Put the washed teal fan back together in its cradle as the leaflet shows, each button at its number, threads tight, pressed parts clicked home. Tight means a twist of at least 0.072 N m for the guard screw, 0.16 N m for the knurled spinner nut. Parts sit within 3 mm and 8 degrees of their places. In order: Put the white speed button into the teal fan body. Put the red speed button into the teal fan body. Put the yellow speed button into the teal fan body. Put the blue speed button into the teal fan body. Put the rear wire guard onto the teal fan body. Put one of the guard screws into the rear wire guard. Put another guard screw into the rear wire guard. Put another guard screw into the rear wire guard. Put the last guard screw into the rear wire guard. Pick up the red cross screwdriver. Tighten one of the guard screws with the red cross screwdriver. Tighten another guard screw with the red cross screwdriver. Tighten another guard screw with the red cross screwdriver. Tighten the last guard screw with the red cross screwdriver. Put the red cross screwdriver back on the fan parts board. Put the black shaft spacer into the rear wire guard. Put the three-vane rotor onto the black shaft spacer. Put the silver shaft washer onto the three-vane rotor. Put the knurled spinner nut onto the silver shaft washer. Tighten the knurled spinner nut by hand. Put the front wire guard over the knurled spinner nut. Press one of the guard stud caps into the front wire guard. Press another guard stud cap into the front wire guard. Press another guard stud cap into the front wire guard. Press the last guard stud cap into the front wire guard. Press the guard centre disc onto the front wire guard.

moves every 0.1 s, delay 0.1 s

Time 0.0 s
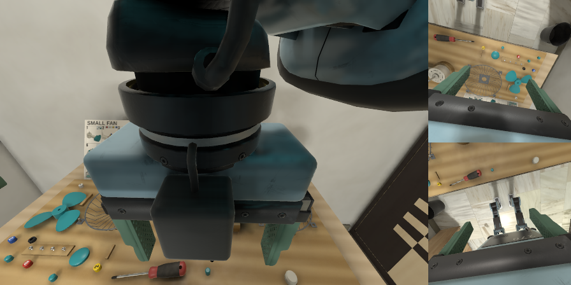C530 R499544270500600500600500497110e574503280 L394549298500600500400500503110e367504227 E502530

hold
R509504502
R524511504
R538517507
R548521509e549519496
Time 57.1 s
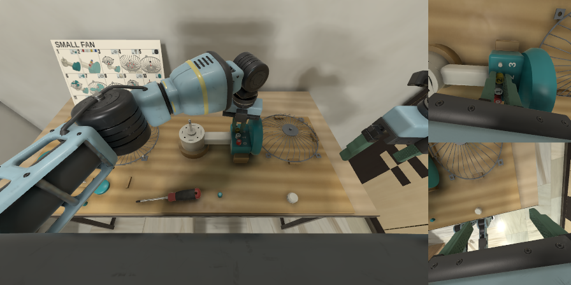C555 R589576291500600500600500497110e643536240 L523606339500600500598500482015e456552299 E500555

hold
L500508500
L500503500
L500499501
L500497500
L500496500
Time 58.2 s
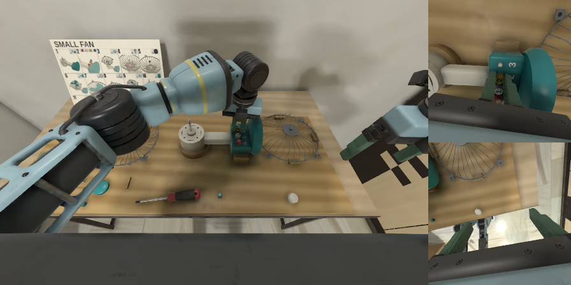C555 R589576291500600500600500497110e643536239 L522606338500600500598500482015e456552299 E500555

hold
L500500500
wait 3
L500500500500500500512
hold
hold
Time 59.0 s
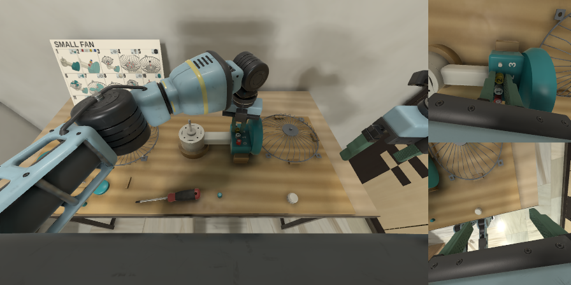C555 R589576291500600500600500497110e643536239 L522606338500600500598500482018e456552299 E500555

hold
L500489500
L499476499
L496462499
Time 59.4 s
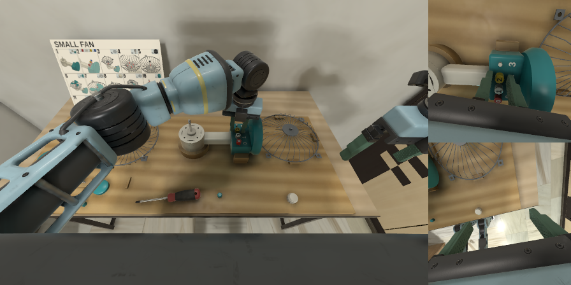C555 R589576291500600500600500497110e643536239 L522605338499600500598501482027e456551299 E500555

L490458498500499500505
L472465494500497500500
L453480490500495500500e447495506
L443491489500494500500
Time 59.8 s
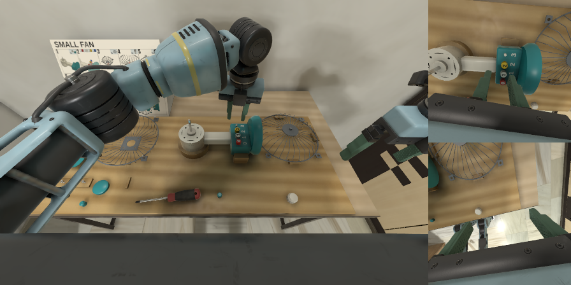C555 R589576291500600500600500497110e643536239 L517588337500600500599500484032e449544301 E500555

L441496488499494500500e440502498
L441498487499493500500e438494493
L441499487499493500500e441493489
L440502487499493500500e443500484
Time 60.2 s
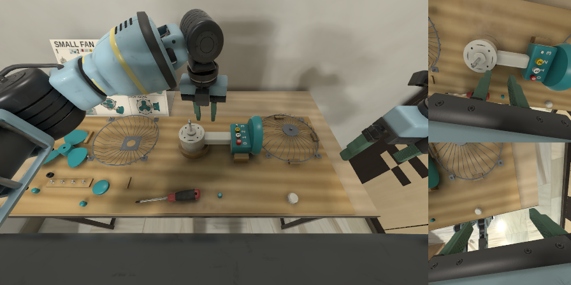C555 R589576291500600500600500497110e643536239 L495585333500600501600500491032e423544301 E500555

L441506487499493500500e446505480
L441510487499494501500
L442512487499494501500
L443513487500494500500
